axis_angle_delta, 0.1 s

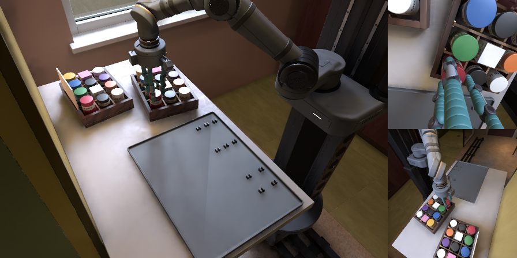R 510 -323 96, 0 0 -100, -58 -81 0, 44. Camera 853 464 779, -38 -58 -72, -84 53 2

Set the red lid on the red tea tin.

position: 0.0 0.0 -0.3; gripper: 3.8
